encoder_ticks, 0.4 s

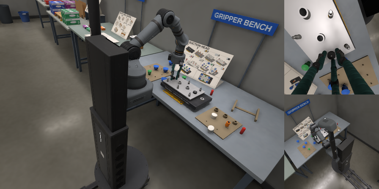R joints -64 69 45 94 -12 48 -120, 533 104 87, 0 1 -100, -98 -20 0, 37. Torso joints 781. Base. Camera -408 -629 748, 53 61 -59, 79 -60 8
1321,2837,2560,3120,1913,2590,682,37,781,0,0,2048

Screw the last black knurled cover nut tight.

1357,2794,2542,3154,1914,2571,225,23,779,0,0,2048
